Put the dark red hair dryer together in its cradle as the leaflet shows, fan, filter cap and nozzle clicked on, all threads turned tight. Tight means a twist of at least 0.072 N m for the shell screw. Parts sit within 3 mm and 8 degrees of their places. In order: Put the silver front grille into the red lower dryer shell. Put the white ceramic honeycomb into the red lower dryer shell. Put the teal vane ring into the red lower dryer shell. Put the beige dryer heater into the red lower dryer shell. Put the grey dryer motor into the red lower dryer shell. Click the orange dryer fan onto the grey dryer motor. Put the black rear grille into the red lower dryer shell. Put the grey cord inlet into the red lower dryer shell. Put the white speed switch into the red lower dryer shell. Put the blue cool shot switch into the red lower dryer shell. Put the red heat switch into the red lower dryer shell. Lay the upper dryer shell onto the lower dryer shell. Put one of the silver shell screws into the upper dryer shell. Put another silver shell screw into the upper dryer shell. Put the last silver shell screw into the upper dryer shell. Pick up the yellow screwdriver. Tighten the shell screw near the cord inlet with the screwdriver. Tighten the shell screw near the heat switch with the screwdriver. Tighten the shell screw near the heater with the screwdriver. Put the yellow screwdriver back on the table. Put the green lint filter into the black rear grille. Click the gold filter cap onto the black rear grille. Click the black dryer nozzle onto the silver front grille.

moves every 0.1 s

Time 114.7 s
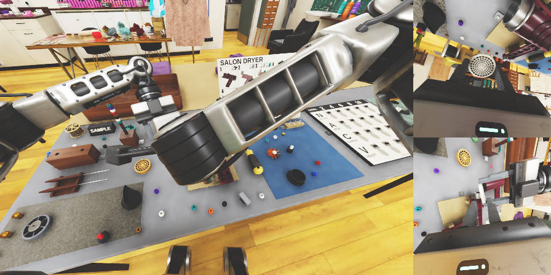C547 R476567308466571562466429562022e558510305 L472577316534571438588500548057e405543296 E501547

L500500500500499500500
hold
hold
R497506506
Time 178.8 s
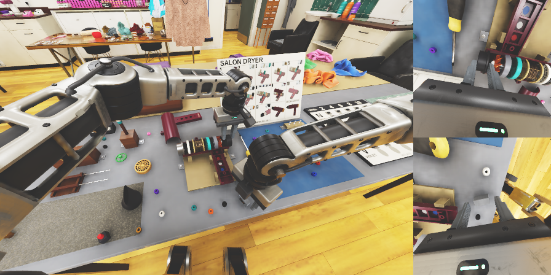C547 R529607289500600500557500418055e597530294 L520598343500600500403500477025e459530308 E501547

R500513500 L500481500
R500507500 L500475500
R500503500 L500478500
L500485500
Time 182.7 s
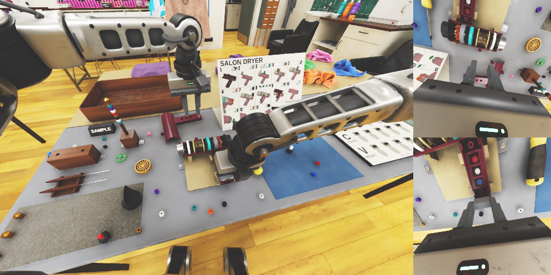C547 R516598302489598513597508525036e591522298 L488570344500600500403500477025e427513305 E501547

R500503501
R500503501501500500500
R501503501
hold
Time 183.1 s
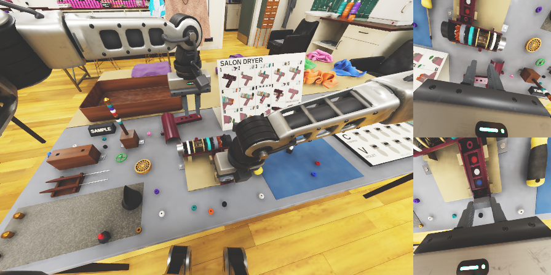C547 R516599302489598514597507525036e591523298 L488570344500600500403500477025e427513305 E501547

R501501501500501498500
R501502501501501496500
R500502500502501495500e486494506
R500502499501501495500
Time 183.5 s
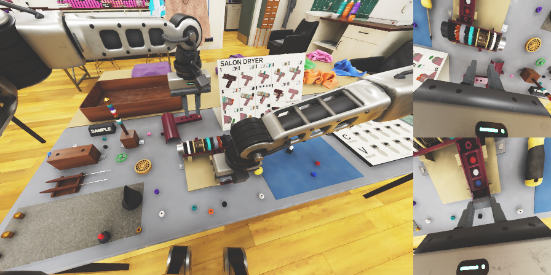C547 R516600302494599516597502524036e588522300 L488570344500600500403500477025e427514305 E501547

R501502498
R501502498498500498500
R501502499493500498500
R501503500489500497500
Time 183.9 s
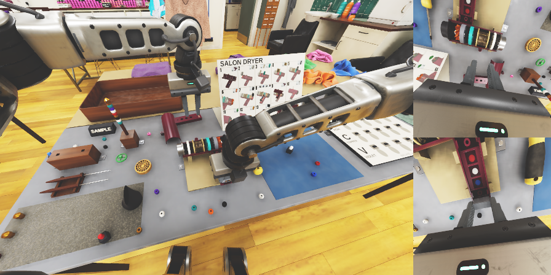C547 R516601302498600509597500524036e585522301 L488571344500600500403500477025e427514305 E501547

R500503501490500498500
R500502500493500498500
R500500500496500499500
hold
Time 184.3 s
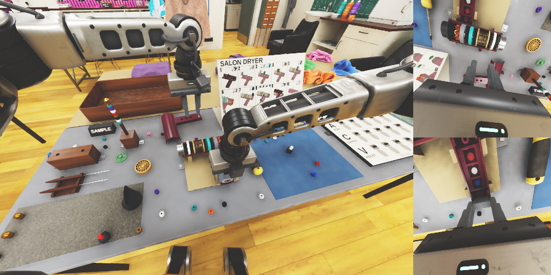C547 R516601302500600500597500524036e584523301 L488571344500600500403500477025e427513305 E501547

hold
R500501500
R500503500
R500504500
R500503500
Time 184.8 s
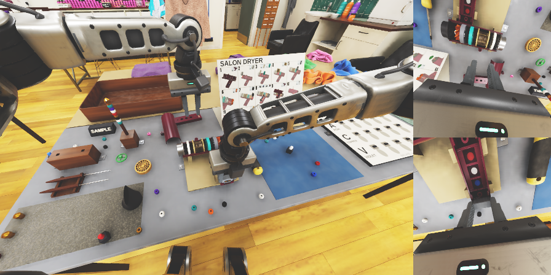C547 R516602302500600500597500524036e584524301 L488571344500600500403500477025e427514305 E501547

hold
R500501500500500500510
R500501500500500500509
hold
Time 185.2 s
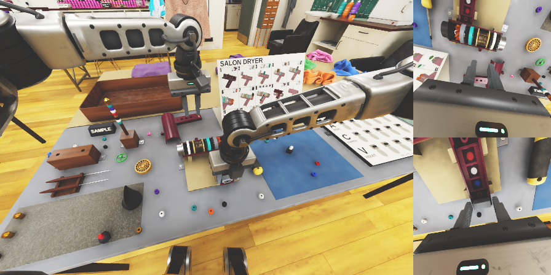C547 R516603302500600500597500524045e584524301 L488571344500600500403500477025e427513305 E501547

hold
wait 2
R500498500
R500490500
R502482501500501500500
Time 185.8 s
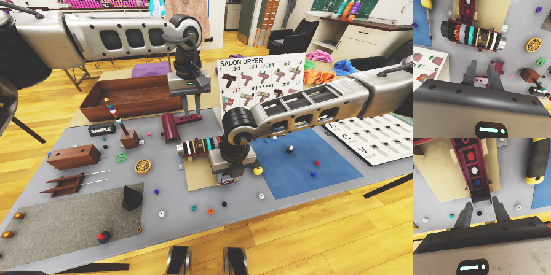C547 R516600302500600500597500524045e584523301 L488571344500600500403500477025e427513305 E501547

R513480507500504500500
R527483514500508500500
R541490521500513500500
R550497525500516500500
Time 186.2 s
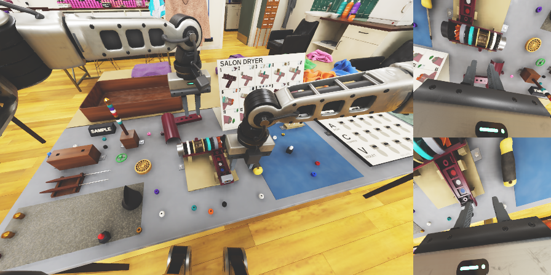C547 R529594309500600500600500509045e595520296 L488571344500600500403500477025e427514305 E501547

R554501527500517500500
R554502527500518500492e531501473
R554502527500518500500
R554501528500517500500
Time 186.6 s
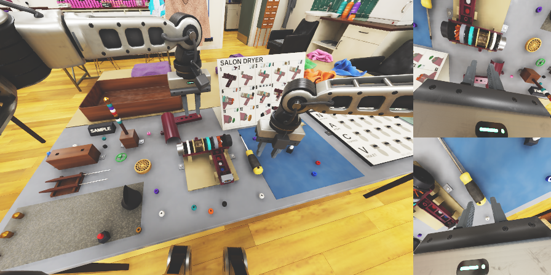C547 R552594321499600500599501483037e609520284 L488570344500600500403500477025e427513305 E501547

R554501527500517499500
R554501527500517499500
R553501527500517499500
R550501525500516500500e506501492
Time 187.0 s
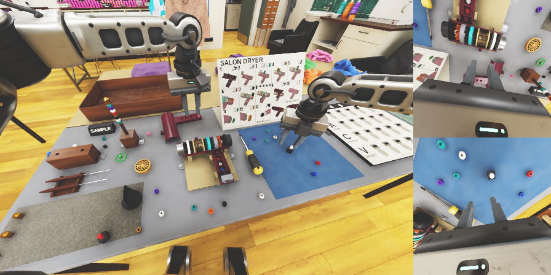C547 R575595333500600500591500459037e616522276 L488570344500600500403500477025e427513305 E501547

R538501519500512500500
R525500513501508499500
R512501506500504499500
hold
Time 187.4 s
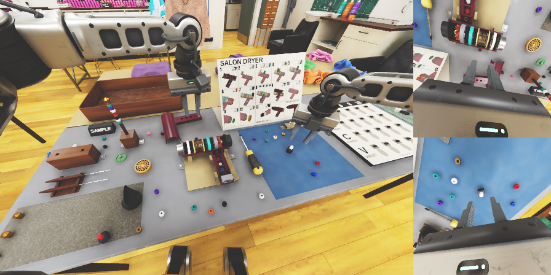C547 R584595337500600500586500450037e617523275 L488570344500600500403500477025e427513305 E501547

R499500500500500500500
hold
hold
hold
R500505501
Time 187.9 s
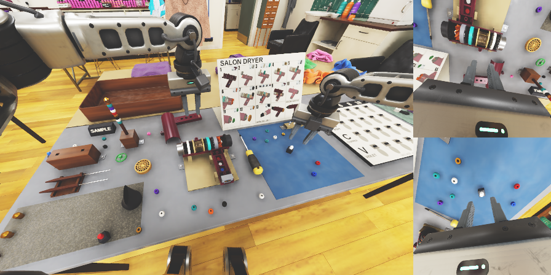C547 R584595337500600500586500450037e617523275 L488570344500600500403500477025e427513305 E501547

R500512501500501500500
R500523501500503500500
R500529501500504500500
R500527500
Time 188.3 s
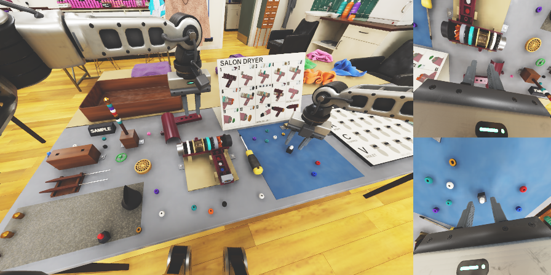C547 R584605338500600500584500446037e616526277 L488570344500600500403500477025e427513305 E501547

R500520500500501500500
R500513500
R500507501
R500503500
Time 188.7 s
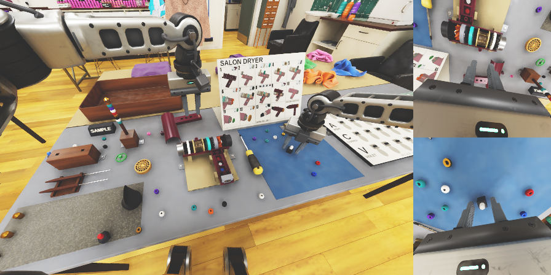C547 R584610338500600500584500446037e615529278 L488570344500600500403500477025e427513305 E501547

hold
R500500500
hold
R500500500500500500463
hold
